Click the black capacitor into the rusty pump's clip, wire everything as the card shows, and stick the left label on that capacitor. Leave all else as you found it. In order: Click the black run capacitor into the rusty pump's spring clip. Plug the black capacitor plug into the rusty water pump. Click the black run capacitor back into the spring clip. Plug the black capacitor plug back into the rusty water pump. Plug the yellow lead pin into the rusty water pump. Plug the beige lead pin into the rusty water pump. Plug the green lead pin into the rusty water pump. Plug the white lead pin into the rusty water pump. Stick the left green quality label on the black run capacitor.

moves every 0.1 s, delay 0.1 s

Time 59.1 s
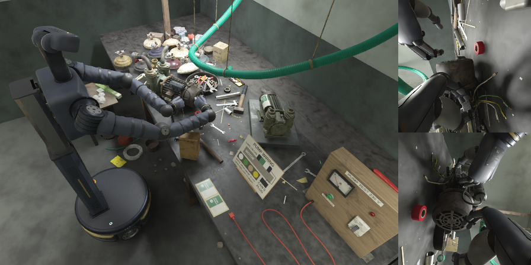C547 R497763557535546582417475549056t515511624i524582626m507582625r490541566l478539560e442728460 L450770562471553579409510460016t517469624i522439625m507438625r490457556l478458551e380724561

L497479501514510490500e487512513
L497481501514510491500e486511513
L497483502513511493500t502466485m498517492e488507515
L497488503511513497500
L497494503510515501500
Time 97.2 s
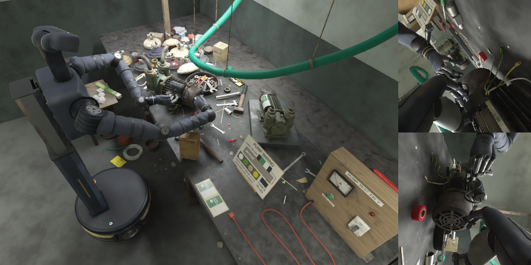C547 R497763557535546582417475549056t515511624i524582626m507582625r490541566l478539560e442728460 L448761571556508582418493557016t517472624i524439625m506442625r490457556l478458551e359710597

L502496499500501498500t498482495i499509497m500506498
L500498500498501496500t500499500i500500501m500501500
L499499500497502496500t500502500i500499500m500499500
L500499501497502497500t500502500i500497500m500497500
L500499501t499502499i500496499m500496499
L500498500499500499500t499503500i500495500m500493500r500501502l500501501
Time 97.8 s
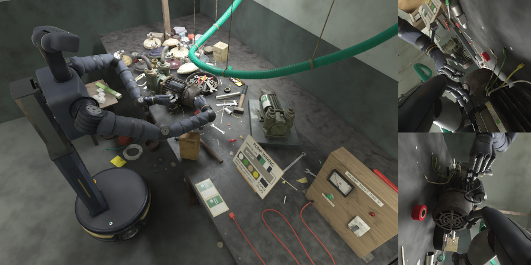C547 R497763556535546582417475549056t515511624i524582626m507582625r490541566l478539560e442728460 L448761571559509580419500559022t517475624i524437626m506440625r490457556l478458551e357711598

L500499500t498501500m500494500r500503503l501502505
Li500498500r500502506l500501504
Lt499497500m500498500r500501504l501502504
Ll500501504
Lr500500502l501501504
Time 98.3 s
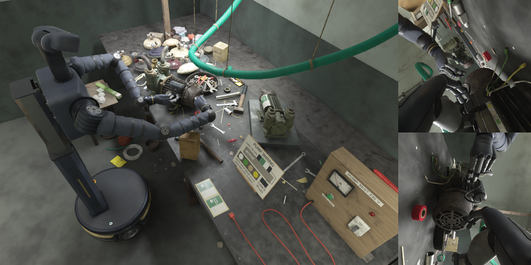C547 R497763557535546582417475549056t515511624i524582626m507582625r490541566l478539560e442728460 L448761571559509580419501559028t515476624i524433626m506433625r490460561l478461556e357711598

Lt500498500r500500502l500499503
Lt500499500i500505500m500504500r500500504l501500502
Lt499500500i500506500m500505500
Lt500501500i500506500
Lt500501500i500506500m500505500
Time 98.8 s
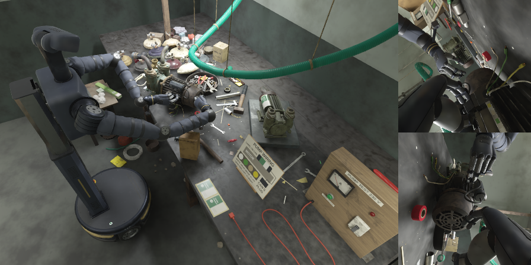C547 R497763557535546582417475549056t515511624i524582626m507582625r490541566l478539560e442728460 L448761571559509580419500559023t515475624i524437626m506437625r490460565l479461560e357711598

Li500501500m500505500
Lt500499500m500505500
Li499500499m500505500
Lt500498500i499503499m500501500
Lt501486497i499509498m499505497r500500499l500499499
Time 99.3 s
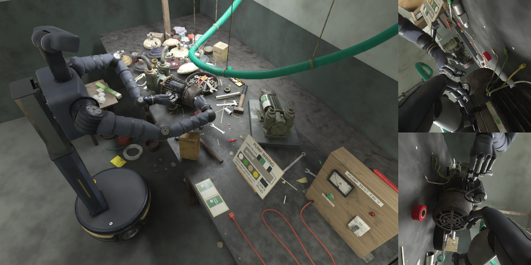C547 R497763557535546582417475549056t515511624i524582626m507582625r490541566l478539560e442728460 L448761571559509580419500559021t515476625i524438626m506442626r490460566l479461560e357711598

Lt502473492i498514496m499511494r500500497l500500497
Lt503465486i497518493m499515491l501500497
Lt503467487r500500497l501500497
Lt503466487i496519492m499516492r500500497l501499497
hold
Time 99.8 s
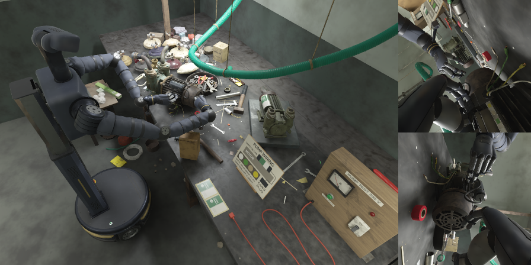C547 R497763557535546582417475549056t515511624i524582626m507582625r490541566l478539560e442728460 L448761571559509580419501559016t516473624i524440626m506443625r490460562l479461556e357711598

Lr500500497l500500498
Ll500500498
Lr500499497l500500498
Lt502474491i499515495m499513494l500499498
Lt501476492i499514495m499512494
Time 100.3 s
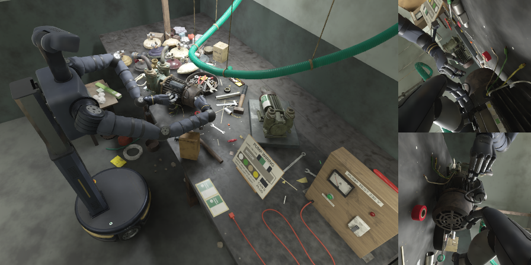C547 R497763557535546582417475549056t515511624i524582626m507582625r490541566l478539560e442728460 L448761571559509580419500559016t515473624i522440626m507443625r490459558l479460553e357711598

Li499514495r499499499l500499499
Lt501472490i498516494m498513493l500499499
Lt502469488i497517493m498515492r500499499
Lt502466486i497519492m498516491r500499499l500499499
Lm499516492
L500500500502500501500r500499499
L501501500502500503500i495520492m501507497
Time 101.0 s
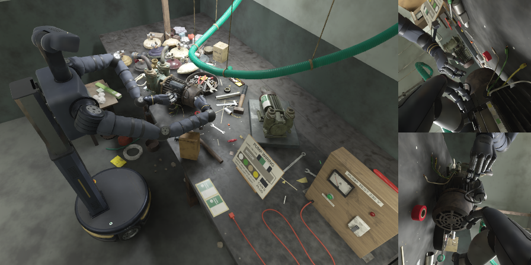C547 R496763557535546582417475549056t515511624i524582626m507582625r490541566l478539560e442728460 L448760571559508581419500559013t517472624i527440626m507448623r490457556l478458551e357711598

L502503499502500504500
L503504499502500504500
L503504500502500504500
L503504500
L503505500
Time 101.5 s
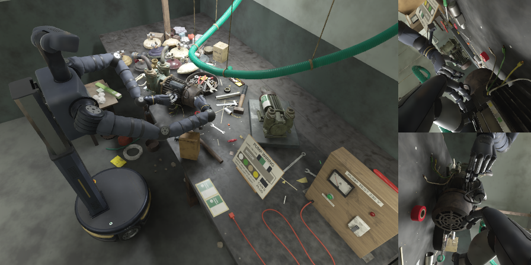C547 R496763557535546582416475549056t515511624i524582626m507582625r490541566l478539560e442728460 L448761570558508581419495558013t516473624i527441626m506449623r490457555l478458551e358710597

L502506501
L502507501
Lm500505498
L502507501
hold
hold
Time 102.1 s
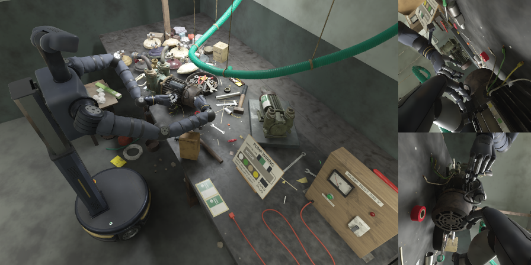C547 R496763556535545582416475549056t515511624i524582626m507582625r490541566l478539560e442728460 L449761570558507581419495558012t515473624i527442626m505449623r490457555l478458551e358711597

Li493519491m500504498
hold
hold
hold
R493495495496498497500
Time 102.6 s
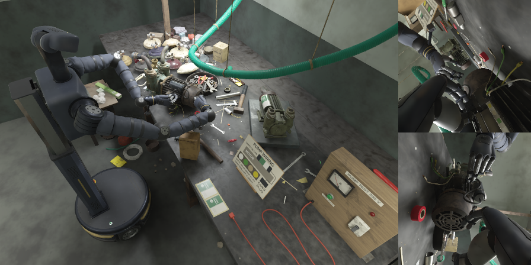C547 R496763556535545582416475549056t515511624i524582626m507582625r490541566l478539560e442728460 L448761570558507581419494558012t515473624i520441625m505449623r490457555l478458551e358711597

R483487491492495494500
R474484489490493492500
R469484493489493492500e508493468
R468488505490494494500e507490483
R471494515492495496500e505492500 Lt501466486i500519492m501503499
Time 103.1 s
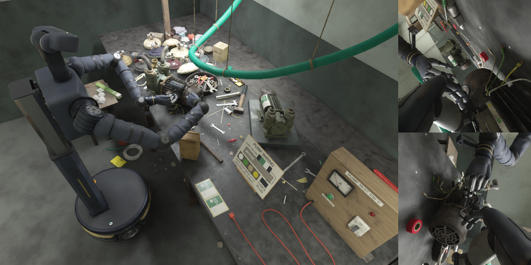C547 R481755553533555576410496543056t515511624i524582626m507582625r490541566l478539560e445727444 L448761570558507581419494558012t515473624i520441625m505449623r490457555l478458551e358711597

R480501519495496498500e502495511
R490505519497498499500
R499509517498499500500
R503511516
R506511515
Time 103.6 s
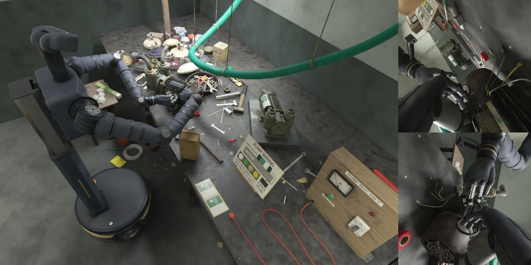C547 R475758562532559574408500539056t515511624i524582626m507582625r490541566l478539560e445726452 L449761570558507581419495558012t515473624i522441625m506449623r490457555l478458551e358711597

R506511513
R504507508
Lt500466486m500503500
hold
hold
R503504502
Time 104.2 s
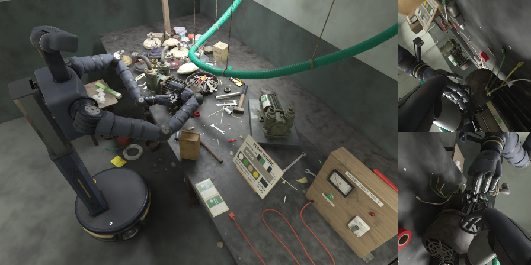C547 R476760565531559574408500539056t515511624i524581625m507582625r490541566l478539560e444726457 L448761570558507581419495558012t514473624i522441625m505449623r490457555l478458551e358711597

R505503501
R507503500i500501500
R508503499
R508503498
R507503498i500497500
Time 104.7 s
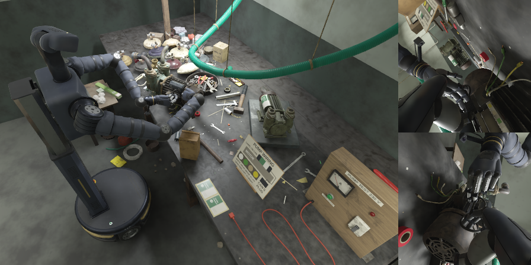C547 R478760565531559575408500539058t515511624i524586625m507582625r490541566l478539560e444725457 L448761570558507581419495558012t514472624i522441625m505449623r490457555l478458551e358711597

R507503497i500495500
R507503496i500494500 Lm500502500
R507503495i500493500
R506503494i501492500
R506503493i501490500
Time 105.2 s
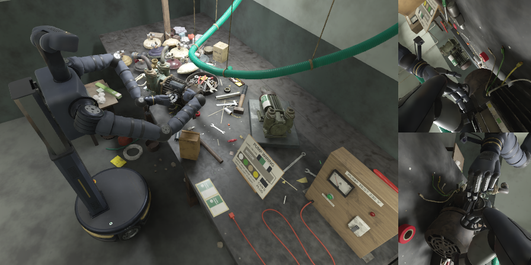C547 R479759563531559575408499539059t515511624i523587625m507583625r490541566l478539560e444725456 L448761570558508581419495559012t514472624i522441625m505448624r490457555l478458551e358711597

R507504493i501490500
R506505493i501491500
R506505492 L501506500500500502500
R507505492m500498500
R508506491i501491500m500497500
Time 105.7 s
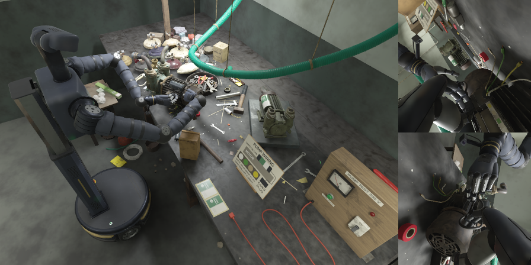C547 R480758561531558575408499539058t515511624i523584625m506585625r490541566l478539560e445725454 L449761570558508581419494559012t512472624i522441626m505447624r490457555l478458551e358711597

R507507491i501490500m500495500
hold
R503502501500500500500i501489500m500493499 L502501500500500500500
Ri501489500m501492499
R504502498i501490500m500493499
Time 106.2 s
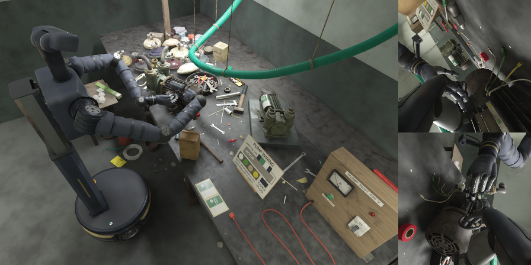C547 R480758562531558575408498539056t515511624i523581626m506583626r490541566l478539560e444726454 L449761570558508581419495559012t512471624i522441626m505447625r490457555l478458551e358711597

Rm500495499
Lm500505498
Ri501494499
R504503495
R503503492
R502504490i501495499m499496498
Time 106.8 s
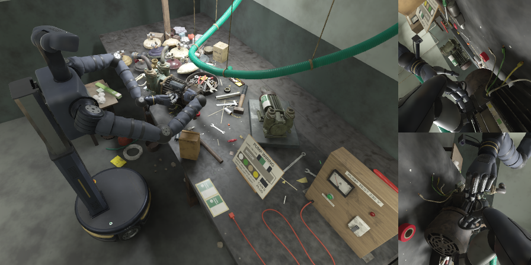C547 R480758561531558576408498539054t515511624i524580625m507582626r490541566l478539560e445726453 L449761570558508581419495559012t512471624i522441626m505447625r490457555l478458551e358711597

R503504489
R503504488i501496500
R502504487m500495498
R501501491m501500500
R500501497i499498500m500503501
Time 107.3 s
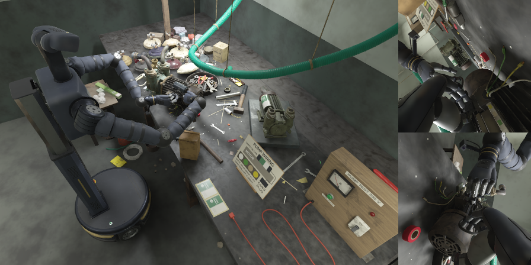C547 R480758556531558575408499539052t515511624i525579625m506579624r490541566l478539560e445727448 L449761570558508581419495559012t510471624i522441625m505446625r490457555l478458551e358711597

R500501501i499499500m500504501
L500502501t506468486m500507497
Ri499500500
hold
Ri500501500
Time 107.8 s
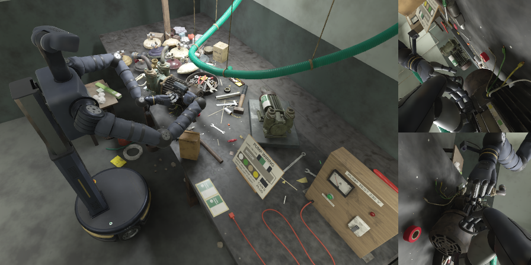C547 R480759556531558575408499539055t515511624i523580625m506582625r490541566l478539560e445727448 L449761570559508581419495559012t511471623i522441626m505446625r490457555l478458551e358711597

R499500502
R496500505
R494501508i500501500
R493501508 Lt507468487i498520491
R494500506 L500502500
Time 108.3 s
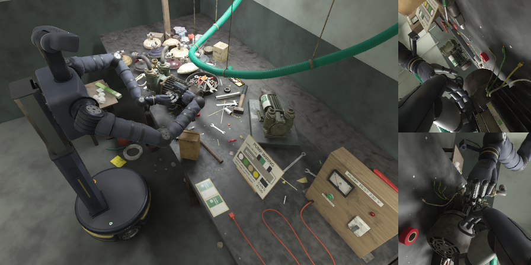C547 R477759559531558575408499539055t515511624i524581625m506582625r490541566l478539560e444727450 L449761570559508581419495559012t511471623i522441626m505446625r490457555l478458551e358711597

hold
Ri500502500
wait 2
Ri500503500
Lt508468486
R501501501
L500502500
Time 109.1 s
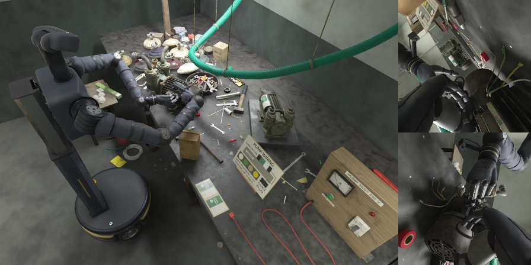C547 R477759560531558575408499539056t515511624i523582625m506582625r490541566l478539560e444727450 L449761570559508581419495559012t511471623i522441625m505446625r490457555l478458551e358711597

hold
hold
R496491486499500500500 L500501500t505481495i499511496m500504499
R493480473498500501500i501502500 L500500500t500498500i500501500m500501500
R497469472493498502500i501500500e513479477 L499499500t500501500i500499500m500499500
R501462480487495504500i500499500 L499498500t500502500i499497500m500497500
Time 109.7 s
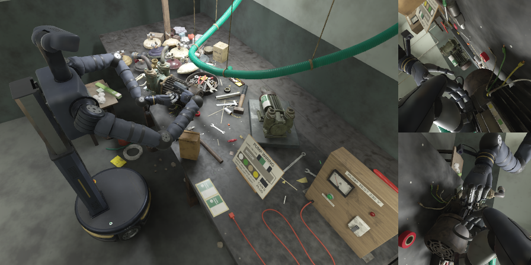C547 R475753552531561573408499539057t515511624i524584625m506582625r490541566l478539560e447723441 L449761570559508581419494559015t512473624i523440626m505446625r490457555l478458551e358710597

R502461491484492505500 L499498501t500503499i499497500m500496500
R501465499485490505500 L499497502t500505500i500493500m500489500r500501502l500501501
R499471509489487503500i500499500 L499497501t502507500i501491500m500486500r500502504l500502504
R496478517492483502500 L498497498t503503500m501488500r500502507l501503504
R493481523494482501500 L492498487m501494500l501501505
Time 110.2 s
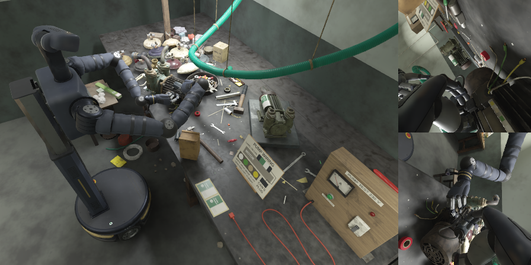C547 R475735550513578561402501520056t515511624i524583625m506582625r490541566l478539560e451706458 L449760570558508581419494559032t513479624i522431626m505432625r490459558l478460553e358710598

R491482525495486501500 L484499476498501500500t501498500
R490489520497499500500 L480503473494504503500i501499499r500500502l500500503e498502501
R490497513499512500500 L479505478490507506500r500500502l500501502e492496507
R492502508501518501500 L481507482488507508500t501500501i501500500r500500502l500500502e488495510
R493503507502519501500 L483508484487507509500r500500502e488493510
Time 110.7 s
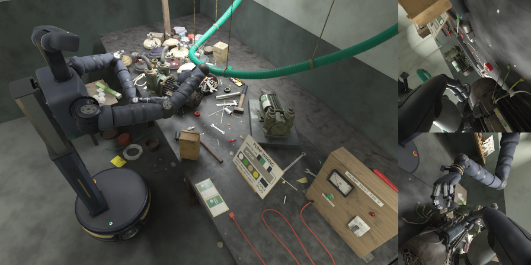C547 R470730561509582557401500516056t515511624i524582625m506582625r490541566l478539560e450702466 L440761559563520575424496565034t514478624i524429625m506429625r490460564l478461558e355710600

R492504508502519500500 L483508486487508509500
R491503508501519500500e504508480 L483508488487508509500
R491503508501519501500e503505482 L483510490488508510500
R492503508502518501500 L484512493490509511500
R493503508502518500500 L485514497491510511500
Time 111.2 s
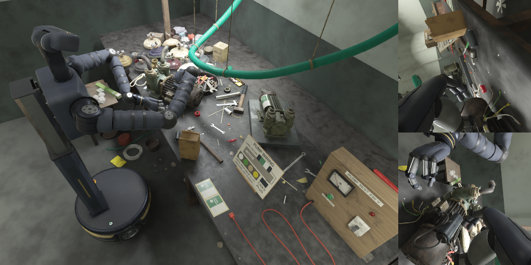C547 R466732565529581551414498551056t515511624i524582625m506582625r490541566l478539560e452706457 L430768551567548557435500576034t515478625i524429626m506429625r490460566l478461559e347705605

R493503508502519500500 L485515500492510511500
R492503508502519500500 L486514501493509510500
R492503508501518501500 L488512500494508509500
R492502508501518501500 L492509500495507507500
R492503509501519500500 L494507501496505505500
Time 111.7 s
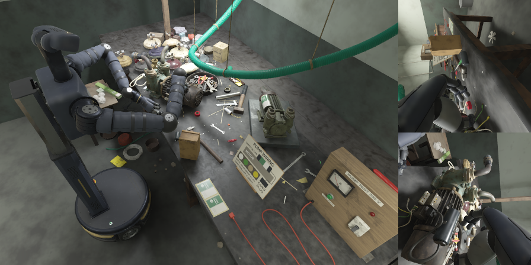C547 R463733569544580540437496577056t515511624i524582625m506582625r490541566l478539560e452707455 L423776550564566538449500586034t515478625i524429626m506429625r490459566l478461559e341700609

R493504509501519500500 L497504500498502503500
R493503509502519501500 L499501500
R492502509502519501500
R493503508501519500500
R493503509501519500500
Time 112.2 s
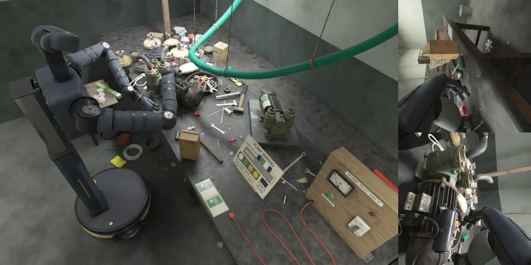C547 R459735573555580524468494594056t515511624i524582625m506582625r490541566l478539560e449709463 L422777550563570535451500587034t515478625i524429626m506429625r490459566l478461559e340700610

R493503509501519500500
R493503509501519500500
R493503509501518500500
R493503509501518500500e488501525
R494503509501519500500e487499526
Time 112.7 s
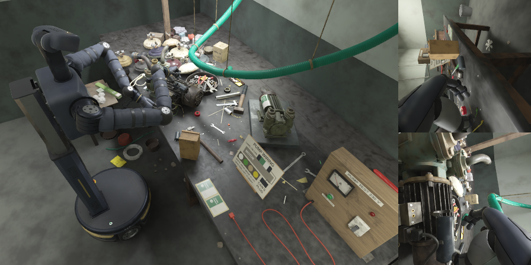C547 R456737578560580505503492600056t515511624i524582625m506582625r490541566l478539560e443712476 L422777550563570535451500587034t515478625i524429626m506429625r490459566l478461559e341700610

R493503509501519500500
R493503509501519500500
R493503509501518500500e482496527
R494503509501518500500e485486525
R495502508501517500500e486482524
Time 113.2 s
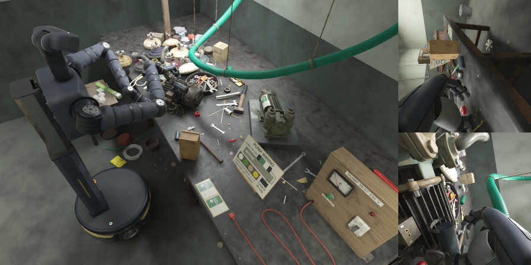C547 R452739582558580485538490592056t515511624i524582625m506582625r490541566l478539560e434709490 L422777550563570535451500587034t515478625i524429626m506429625r490459566l478461559e341700610

R495502507501514500500e486485522
R496502505501511500500e488488518
R498501504501508500500e491491512
R499500502500504500500
hold
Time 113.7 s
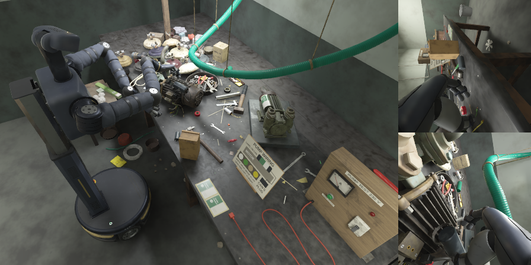C547 R450740585553581474557489581056t515511624i524582625m506582625r490541566l478539560e428704499 L422777550563570535451500587034t515478625i524429626m506429625r490459566l478461559e341700610

hold
hold
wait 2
R500499499
hold
hold
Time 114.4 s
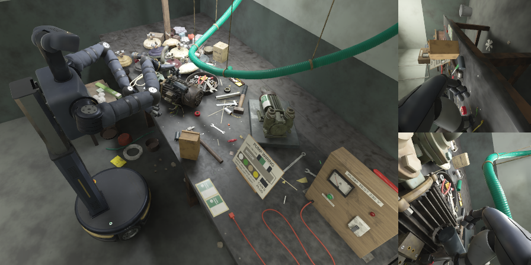C547 R450739584553581474558489581056t515511624i524582625m506582625r490541566l478539560e428704498 L422777550563570535451500587034t515478625i524429626m506429625r490459566l478461559e340700610

hold
R505508497e504498497
R510516495e507498494
R512518494e506502494
R510515495
R507512496
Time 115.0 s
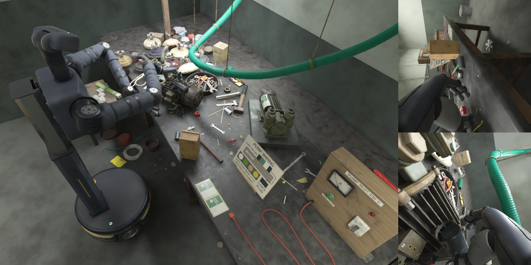C547 R454746582553581473558489581056t515511624i524582625m506582625r490541566l478539560e431704496 L422777550563570535451500587034t515478625i524429626m506429625r490459566l478461559e340700610

R505509497
R505508497
R506508496
R505508497
R504506498t503499501 L501500500
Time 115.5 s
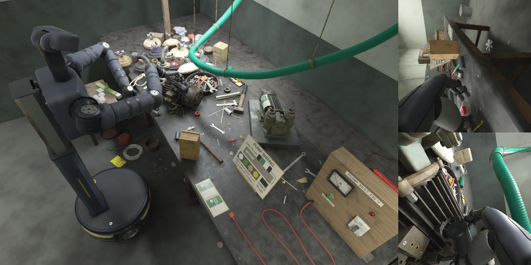C547 R456749581553581474557489581055t512512624i524582625m506582625r490541566l478539560e431706495 L422777550563570535451501587034t515478625i524429626m506429625r490459566l478461559e340700610

hold
Rt506499501
Rt505503500i500497500m500497500
Rt504511500i500488500m500489500
Rt504511500i500488500m500488500
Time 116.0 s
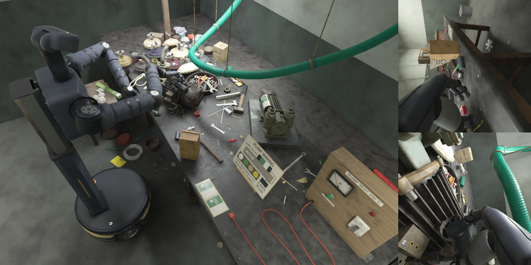C547 R457749581553580473558489581052t511513624i524580625m506581625r490541566l478539560e431706495 L422777550563570535451501587034t515478625i524429626m506429625r490459566l478461559e340700610

Rt504504500i500499500m500499500
Rt505519497i499493499m500493498r500500498l501501498
Rt507537489i498484495m500484494r500500497
Rt509547482i497477493m499478492l501500497
Rt509546481i497477493m499478492r500500497l501500497
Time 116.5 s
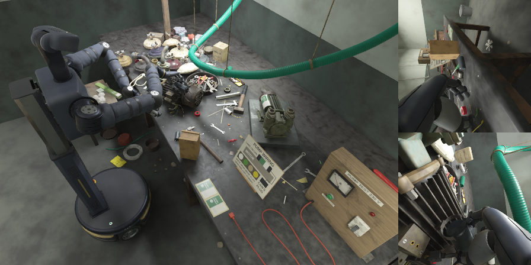C547 R457750581553580473558489581039t510519624i524573625m507574625r490541564l479539558e432706495 L422777550563570535451500587034t515478625i524429626m506429625r490459566l478461559e340700610

Rt509546481m499478492r500500497
R502503499501500500500t510547481i498477493m499478492l500500498
Rt510546481r500500497l500500498
Rt509543484i498478494m499480493l500500498
Rt509538487i498481495m499483495r500501497l500501498
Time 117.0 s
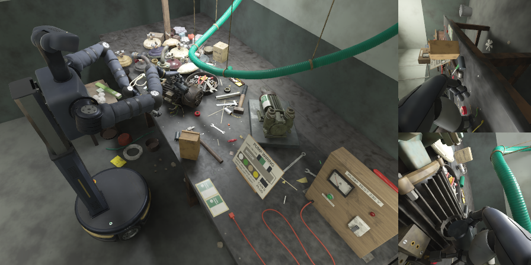C547 R456750581553581474558488581037t509520624i524572625m507572624r490540560l479539554e432706494 L422777550563570535451500587034t515478625i524429626m506429625r490459566l478461559e340700610

Rt508535490i498483496m499484496l500501498
Rt508532492i498484497m499486497r500501498
R502503499t507528493i499486497m499488497r500501498l500501499
R501497500500499501500t507526494i499487497m499489497l500501499
R498489501500497501500t507523495i499489497m499490498r500501499l500501499
R494484504500494500500t506522496i498489498m499491498r500502499
